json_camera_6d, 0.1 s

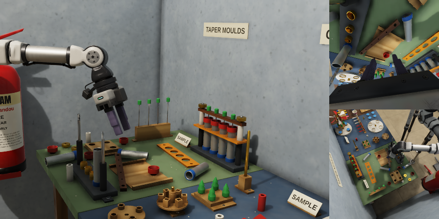R -126 56 1077, 34 94 9, 31 -20 93, 46. Base. Camera 1237, 3 -97 -23
{"arm": {"position": [-0.126, 0.056, 1.077], "rotation": [-0.888, 0.286, 0.360, 0.311, -0.202, 0.929], "gripper": 0.046}, "base": [0.000, 0.000, 0.000]}

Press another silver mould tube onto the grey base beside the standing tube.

{"arm": {"position": [-0.117, 0.061, 1.107], "rotation": [-0.946, 0.125, 0.300, 0.269, -0.213, 0.939], "gripper": 0.046}, "base": [0.000, 0.000, 0.000]}
